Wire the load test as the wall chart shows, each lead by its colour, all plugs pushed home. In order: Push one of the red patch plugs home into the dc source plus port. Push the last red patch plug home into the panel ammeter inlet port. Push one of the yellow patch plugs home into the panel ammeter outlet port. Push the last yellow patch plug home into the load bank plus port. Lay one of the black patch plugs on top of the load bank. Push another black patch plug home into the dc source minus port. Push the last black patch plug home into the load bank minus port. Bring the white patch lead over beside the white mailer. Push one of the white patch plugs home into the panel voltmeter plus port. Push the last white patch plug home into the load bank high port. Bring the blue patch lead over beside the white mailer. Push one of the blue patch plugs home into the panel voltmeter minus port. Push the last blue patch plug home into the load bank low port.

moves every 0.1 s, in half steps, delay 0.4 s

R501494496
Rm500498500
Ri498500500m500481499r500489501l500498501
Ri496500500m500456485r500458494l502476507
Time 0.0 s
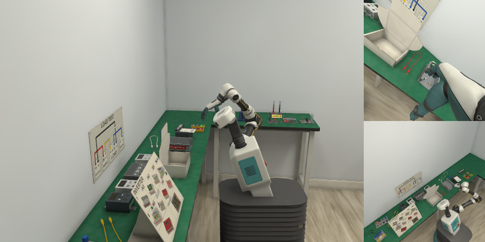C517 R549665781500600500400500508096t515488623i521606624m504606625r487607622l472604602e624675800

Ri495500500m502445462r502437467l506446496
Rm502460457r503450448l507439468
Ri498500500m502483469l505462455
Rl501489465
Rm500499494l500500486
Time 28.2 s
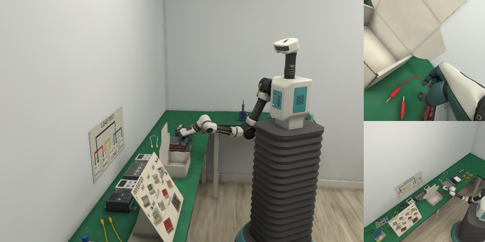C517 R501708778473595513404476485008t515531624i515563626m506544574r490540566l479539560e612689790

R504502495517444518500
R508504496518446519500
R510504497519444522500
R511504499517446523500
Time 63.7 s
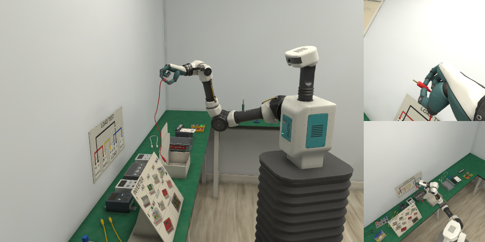C517 R476578661437565458434426484000t518536606i519556608m506545563r490543556l478542551e554638687

R496520525549488522500
R496520525553488523500
R496520525553488523500
R497522523554488521500
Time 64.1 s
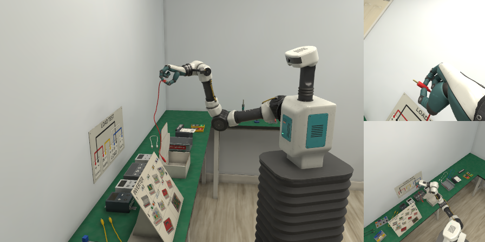C517 R475579663434567465440426471000t518536606i519556608m506545563r490543556l478542551e555637689

R499524524554488521500
R502524524555488520500
R502526524554488519500
R503528522555488517500
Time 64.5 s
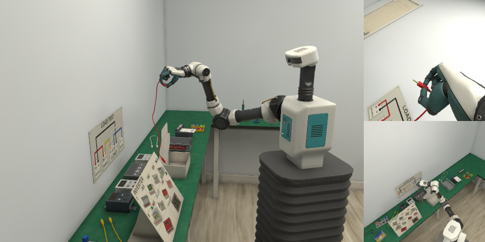C517 R474584670426565484455433441000t518536606i519556608m506545563r490543556l478542551e558637694

R504530521555488514500
R507528518551490512500
R506526515544492509500
R505522509534494506500
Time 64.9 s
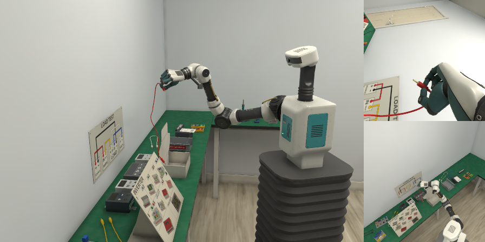C517 R473590676418557501469456416000t518536606i519556608m506545563r490543556l478542551e561638699

R505510504519496505500
hold
hold
hold
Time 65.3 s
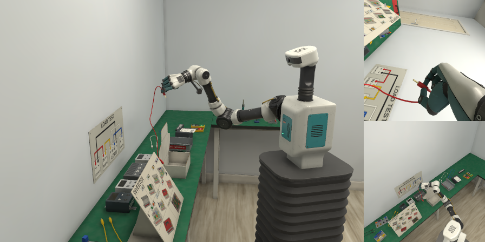C517 R473596680413547513478486403000t518536606i519556608m506545563r490543556l478542551e563639701

R502496497
hold
hold
hold
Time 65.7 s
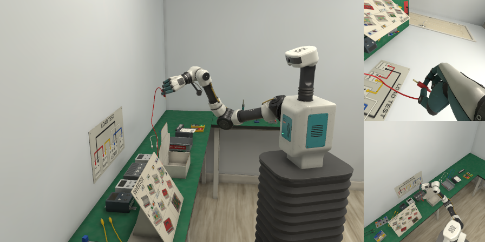C517 R473598681411544515480494402000t518536606i519556608m506545563r490543556l478542551e564640702

hold
hold
hold
hold
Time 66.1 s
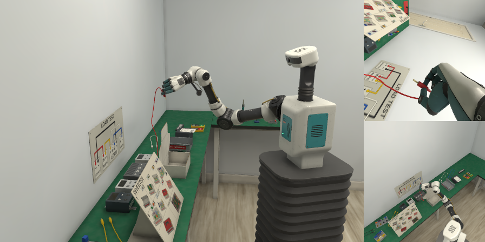C517 R473598681411544515480494402000t518536606i519556608m506545563r490543556l478542551e564640701

hold
hold
hold
hold
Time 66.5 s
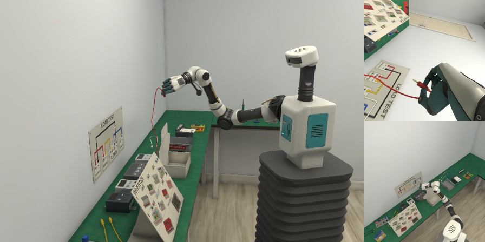C517 R473598681411544515480494402000t518536606i519556608m506545563r490543556l478542551e564640701

hold
hold
hold
hold
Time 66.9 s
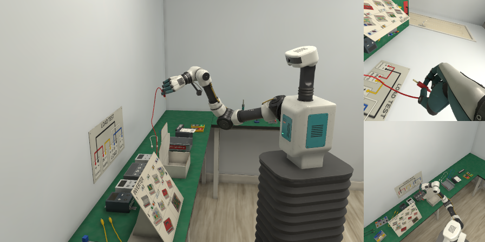C517 R473598681411544515480494402000t518536606i519556608m506545563r490543556l478542551e564640701

hold
hold
hold
hold
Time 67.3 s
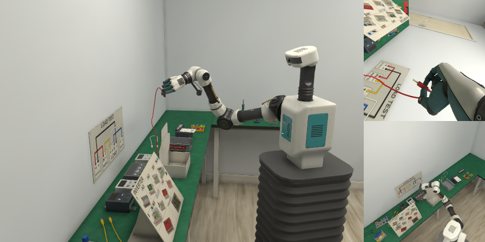C517 R473598681411544515480494402000t518536606i519556608m506545563r490543556l478542551e564640701

hold
hold
R496516502500504500500
R490538507501506498500
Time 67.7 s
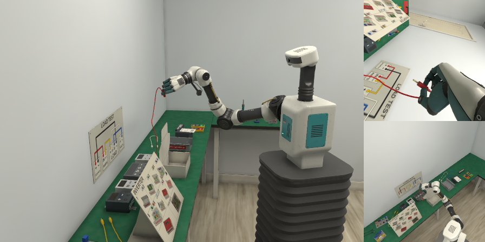C517 R473598681411544515480494402000t518536606i519556608m506545563r490543556l478542551e564640701

R487548510503508500500
R490546510502508501500
R492544507502508501500
R494538505500508500500
R493534502500506500500
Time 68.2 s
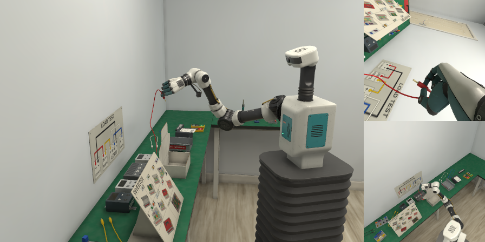C517 R472602682412544517478494403000t518536606i519556608m506545563r490543556l478542551e565642702

R494534501500506500500
R497532500502506501500
R498528499502506501500
R501526498500504500500
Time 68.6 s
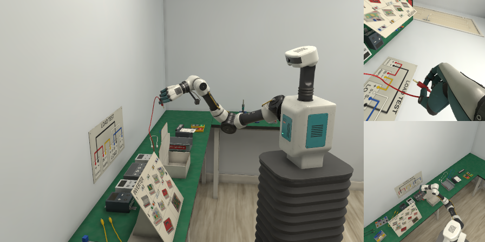C517 R469612685413544522473495404000t518536606i519556608m506545563r490543556l478542551e569647703

R501524498500504500500
R502522497500504500500
R502520494499504502500
R502516494499504502500
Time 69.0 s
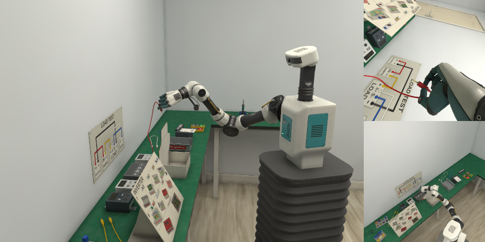C517 R468619685414544526469495405000t518536606i519556608m506545563r490543556l478542551e572651703

R503514492499504502500
R505512494499504502500
R506512492499504502500
R507510490500504500500
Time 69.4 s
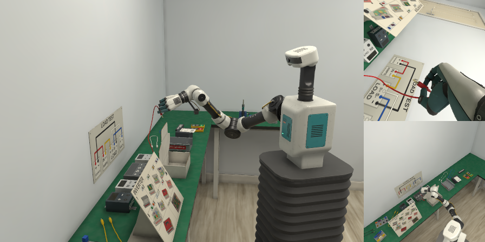C517 R468624685415544528466494406000t518536606i519556608m506545563r490543556l478542551e574655702

R510508487499504502500
R511508486499504502500
R512506484497504500500
R513502483497504500500
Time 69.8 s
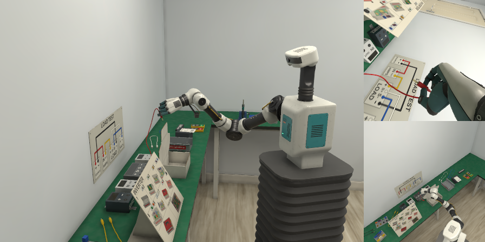C517 R468628685415543530463493407000t518536606i519556608m506545563r490543556l478542551e576657702

R513502483496504502500
R515502481
R515500481497502500500
R516498479497502500500
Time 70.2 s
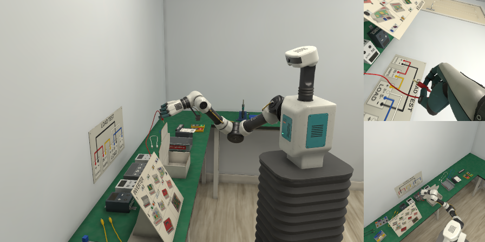C517 R470630683416543532461492408000t518536606i519556608m506545563r490543556l478542551e577660700

R517498478494502501500
R520498477494502501500
R519498479494502501500
R519498479494502501500
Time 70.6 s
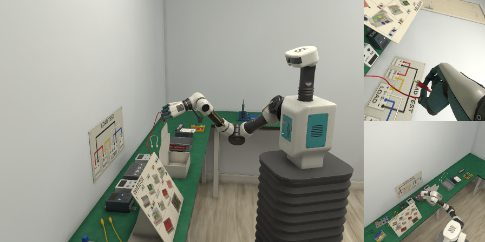C517 R472631679416543533459489409000t518536606i519556608m506545563r490543556l478542551e579663698

R518498476493502500500
R520498475493502500500
R520498475493504500500
R520498475491504498500
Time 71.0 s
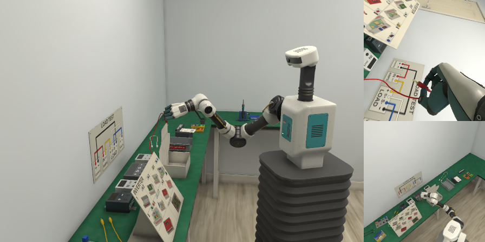C517 R476632675416544532458486410000t518536606i519556608m506545563r490543556l478542551e580666696

R520498475490504497500
R521500473490502497500
R520500475488502499500
R513498483491502498500
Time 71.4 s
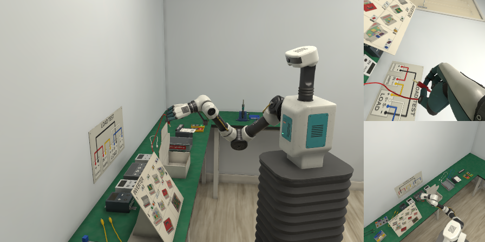C517 R479632671417546532456481412000t518536606i519556608m506545563r490543556l478542551e581669693

hold
hold
hold
hold
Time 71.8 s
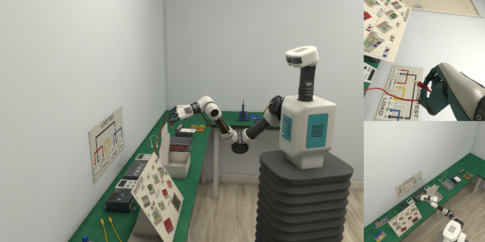C517 R483633666419550529454475415000t518536606i519556608m506545563r490543556l478542551e581672688

hold
R508498486496502499500t500513494i503485489
R514502478488502499500
R518502473485504496500
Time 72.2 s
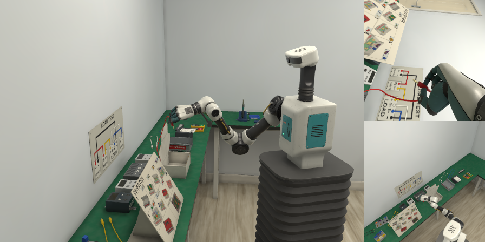C517 R484633665419551529453474416000t518536606i519556608m506545563r490543556l478542551e581673687

R518504476484504495500
R518502476484504495500
R517506478485504493500
R515506477483504492500
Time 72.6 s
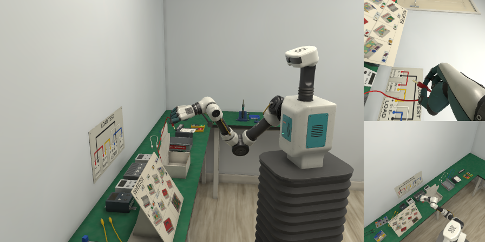C517 R485634663420553528452471417000t517536606i519556608m506545563r490543556l478542551e581674685

R515508477483504492500
R517512475482506491500t503513493
R518516473480506490500
R519520472477506487500
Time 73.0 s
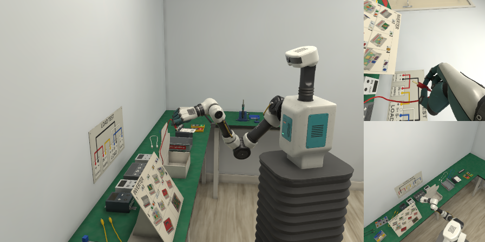C517 R488635659423559524449464422000t517536606i519556608m506545563r490543556l478542551e582677680

R519522472477508485500
R522528469473510482500
R523534467472512481500
R523542467467514477500
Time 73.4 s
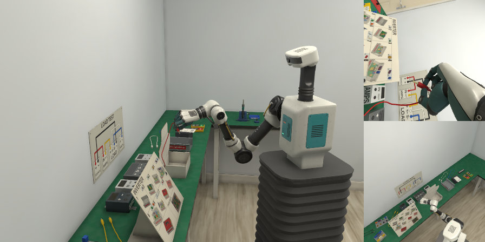C517 R491639654427566518443457429000t517536606i519556608m506545563r490543556l478542551e583680673

R523548467464516475500
R522558471462522471500
R520564477463528466500
R515570487464532465500
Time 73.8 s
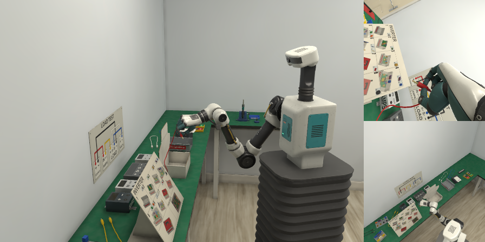C517 R495644649436576510435453440000t518536606i519556608m506545563r490543556l478542551e585683663

R511574499466536466500
R508576509469540468500
R508578516470546467500
R503578525473548469500
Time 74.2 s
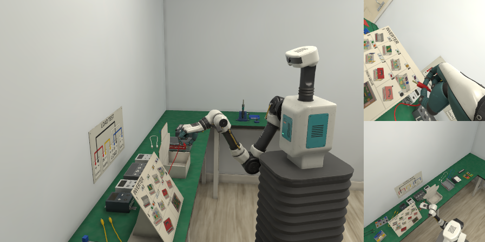C517 R500658642454589495417456466000t518536606i519556608m506545563r490543556l478542551e591687652

R496580532479550471500
R485584542482554474500
R478582549484556478500
R479578554489558481500
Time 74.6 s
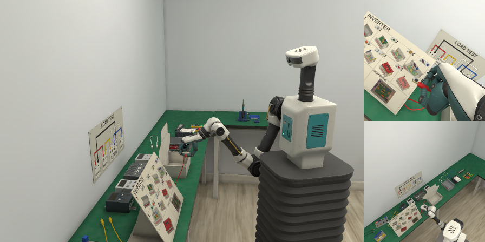C517 R503674643473595483404473500000t518536606i519556608m506545563r490543556l478542551e597689650

R484574556493558482500
R486568555495560484500
R483564558497562485500
R479556557501560486500
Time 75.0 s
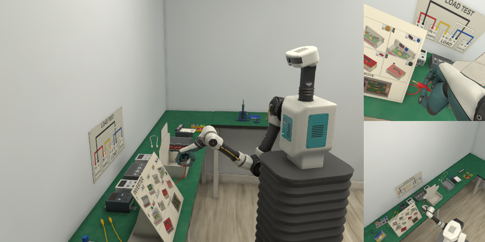C517 R501692651484596477408494538000t518536606i519556608m506545563r490543556l478542551e599690653

R476552557505560486500
R483546552508560486500
R492546547512560484500
R502546540518556483500
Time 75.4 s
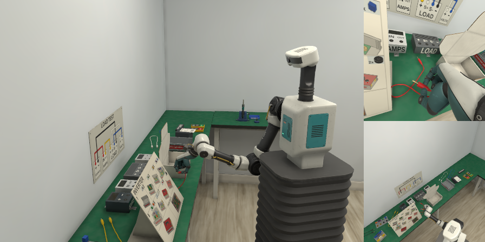C517 R497707663486597478432507573000t518536606i519556608m506545563r490543556l478542551e595689655

R511544531521552483500
R516534522518542486500
R516524512516530489500
R512512507510516493500
